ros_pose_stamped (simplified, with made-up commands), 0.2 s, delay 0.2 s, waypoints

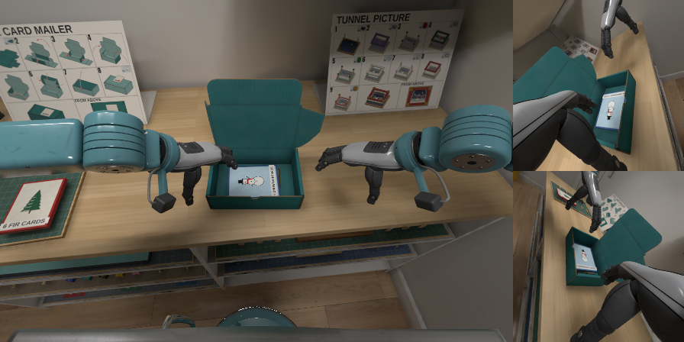R 408 -194 130, 0 0 -100, 66 75 0, 96, tips 17 -11 123, 21 113 120, 4 111 124. L 409 100 128, 0 0 -100, -72 69 0, 96, tips 18 11 123, 21 -113 120, 4 -112 124. Base. Head 0 54. Camera 146 0 539, 58 0 -81, 0 -100 0
right_pose: {position: {x: 0.4076, y: -0.1943, z: 0.1297}, orientation: {x: 0.354, y: 0.935, z: -0.001, w: 0.001}}
right_gripper: {position: 0.0960}
right_thumb: {thumb_x: 0.0172, thumb_y: -0.0111, thumb_z: 0.1229}
right_index: {index_x: 0.0213, index_y: 0.1134, index_z: 0.1196}
right_middle: {middle_x: 0.0042, middle_y: 0.1113, middle_z: 0.1242}
left_pose: {position: {x: 0.4093, y: 0.0998, z: 0.1283}, orientation: {x: -0.392, y: 0.920, z: 0.000, w: 0.003}}
left_gripper: {position: 0.0960}
left_thumb: {thumb_x: 0.0181, thumb_y: 0.0113, thumb_z: 0.1226}
left_index: {index_x: 0.0210, index_y: -0.1133, index_z: 0.1199}
left_middle: {middle_x: 0.0036, middle_y: -0.1115, middle_z: 0.1243}
base: {forward: 0.0000, left: 0.0000, turn_left: 0.000}
head: {pan: 0.000, tilt: 0.949}

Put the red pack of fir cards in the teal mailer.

right_pose: {position: {x: 0.3934, y: -0.1416, z: 0.1322}, orientation: {x: 0.245, y: 0.970, z: -0.002, w: 0.002}}
right_thumb: {thumb_x: 0.0169, thumb_y: -0.0104, thumb_z: 0.1228}
right_index: {index_x: 0.0213, index_y: 0.1133, index_z: 0.1200}
right_middle: {middle_x: 0.0032, middle_y: 0.1110, middle_z: 0.1236}
left_pose: {position: {x: 0.3934, y: 0.1387, z: 0.1320}, orientation: {x: -0.243, y: 0.970, z: 0.001, w: 0.000}}
left_thumb: {thumb_x: 0.0179, thumb_y: 0.0121, thumb_z: 0.1228}
left_index: {index_x: 0.0210, index_y: -0.1130, index_z: 0.1202}
left_middle: {middle_x: 0.0036, middle_y: -0.1117, middle_z: 0.1243}
base: {forward: 0.0000, left: 0.0005, turn_left: 0.000}
head: {pan: -0.010, tilt: 0.949}
